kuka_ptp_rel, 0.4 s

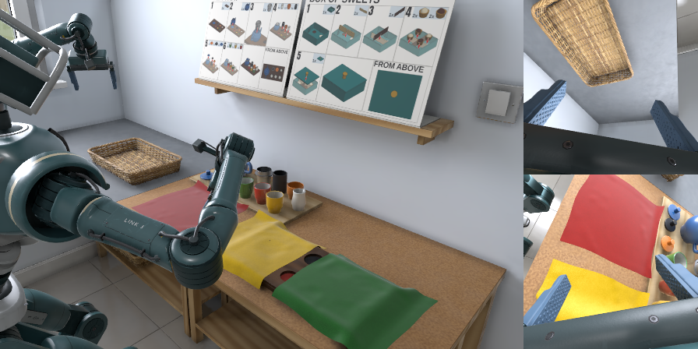R joints 59 72 -43 112 -67 76 -89, 428 -235 161, 18 64 -75, 75 41 53, 110. L joints 150 53 -111 102 -77 113 -86, 402 333 357, 25 34 -91, -82 58 -1, 110. Torso joints 265. Base. Camera -202 -1007 631, 67 63 -40, 69 -72 1

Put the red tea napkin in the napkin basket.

R: PTP_REL {A1 16.58, A2 -13.18, A3 -18.23, A4 -6.17, A5 -3.76, A6 4.71, A7 20.13}
L: PTP_REL {A1 0.07, A2 -0.10, A3 0.05, A4 -0.17, A5 0.05, A6 0.10, A7 -0.08}
SET_torso({t1 -1.0})
